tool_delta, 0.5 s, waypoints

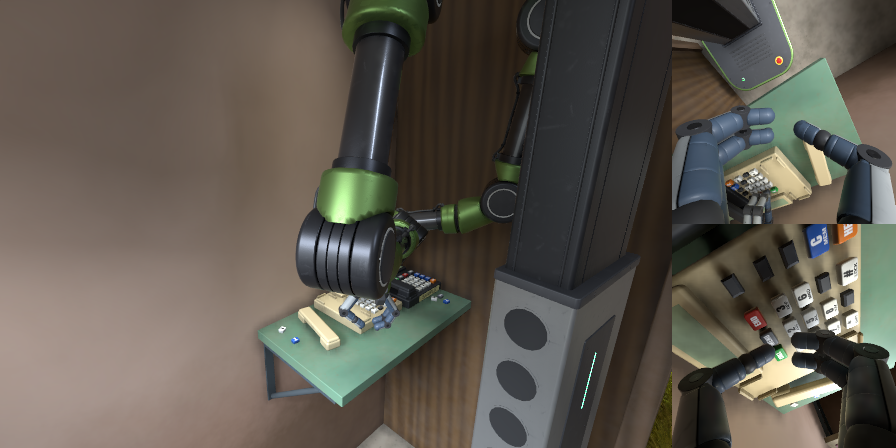R 68 541 983, -8 97 -24, 41 -19 -89, 15, tips 0 -18 131, 12 15 130, -12 14 131. L 73 464 692, 0 100 0, -100 0 -10, 18, tips 0 18 130, 12 -17 131, -12 -17 131. Base. Camera 1392, 0 30 95, 100 0 0

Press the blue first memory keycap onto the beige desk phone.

R503506478501497509511t500495499i500506500m500507500 L500500500500500500501t500500500i500500500m500500500 B500500500
